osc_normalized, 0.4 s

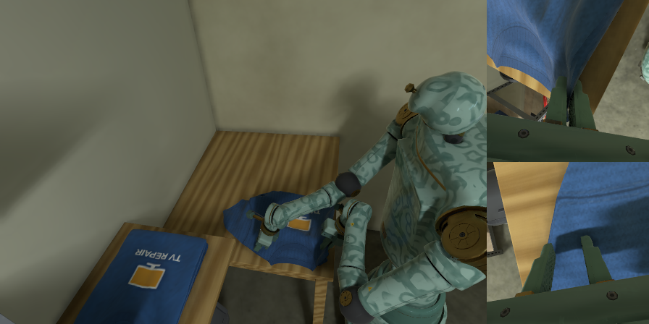R 586 -4 28, 41 -4 -91, -9 -100 0, 33. L 334 10 61, 44 5 -90, -90 7 -43, 5. Base. Camera 404 669 1042, 21 -74 -64, -98 -17 -12

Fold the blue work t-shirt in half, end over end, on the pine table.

[0.016, 0.001, -0.028, 0.000, 0.000, 0.000, 0.40, 0.000, 0.000, 0.000, 0.000, 0.000, 0.000, 0.95, 0.000, 0.000, 0.000]
